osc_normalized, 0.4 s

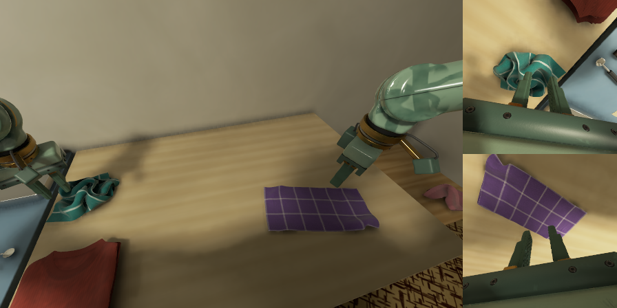R 492 -246 942, 10 10 -99, -69 72 1, 28. L 490 422 897, 8 5 -100, -57 82 0, 27. Base. Head 0 42. Camera 193 0 1281, 74 0 -67, 0 -100 0

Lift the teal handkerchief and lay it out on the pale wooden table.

[0.000, 0.000, 0.000, 0.000, 0.000, 0.000, 0.49, 0.012, 0.258, -0.174, 0.004, -0.005, 0.289, 0.51, 0.000, 0.000, 0.000, 0.000, 0.000]
